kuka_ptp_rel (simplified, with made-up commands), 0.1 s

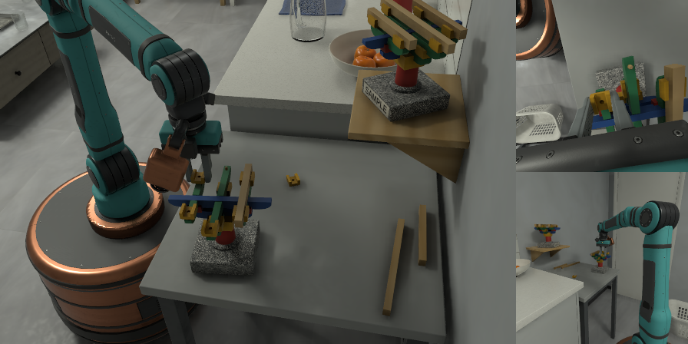R joints 43 0 99 0 81 45, 492 -404 171, 0 1 -100, 100 2 0, 27. Base. Camera 762 -1138 805, -15 76 -64, 99 14 -7

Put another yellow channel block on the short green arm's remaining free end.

PTP_REL {A1 0.00, A2 0.00, A3 0.05, A4 0.00, A5 -0.05, A6 0.00}
GRIP(1.4)
